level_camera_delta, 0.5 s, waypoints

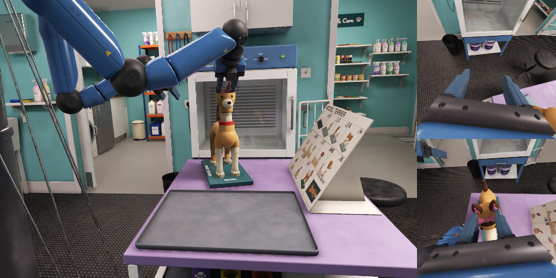R 60 41 1012, -8 70 71, 99 0 11, 37. L -185 89 1369, 36 65 67, 88 0 -47, 73. Base. Camera 393, -1 22 98, 100 4 0

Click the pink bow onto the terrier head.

R500504500500499500463 L500501499 B500500500
